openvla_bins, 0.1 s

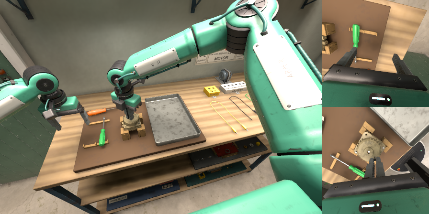R -136 41 583, -1 73 68, 89 32 -33, 6. L -358 71 540, 0 73 68, -97 18 -19, 98. Base. Camera 582, 0 -73 -68

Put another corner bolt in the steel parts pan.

142 123 136 128 124 124 14 128 128 128 128 128 128 227 128 128 128
